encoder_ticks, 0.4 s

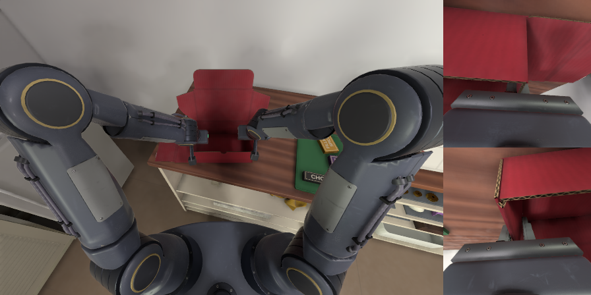R joints -42 31 -29 116 -42 18 53, 491 -112 840, 48 1 -88, 0 100 1, 20. L joints -21 31 -3 119 -81 26 88, 491 107 821, 52 0 -85, 0 100 0, 2. Torso joints 403. Base. Head 0 55. Camera 43 1 1406, 57 0 -82, 0 -100 0
1571,2396,1723,3371,1567,2252,2653,20,1804,2400,2018,3397,1124,2343,3051,2,403,0,0,2048,2049,2674

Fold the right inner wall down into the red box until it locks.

1577,2406,1720,3371,1566,2254,2652,18,1801,2399,2012,3402,1100,2333,3073,0,402,0,0,2048,2049,2673
